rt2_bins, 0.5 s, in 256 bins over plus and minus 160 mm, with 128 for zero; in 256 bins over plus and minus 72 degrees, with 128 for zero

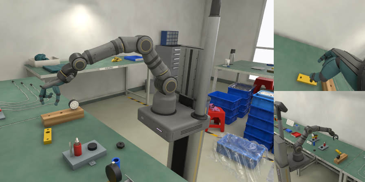R 643 -82 1001, 15 9 -98, 88 -47 9, 26, tips 13 13 104, 13 66 105, 6 37 62. Base. Camera 744 762 1324, -52 -79 -32, -84 54 3

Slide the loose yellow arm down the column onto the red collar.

0 138 96 123 122 138 152 172 128 128 128 128 128 128 128 128 128 128 128 128
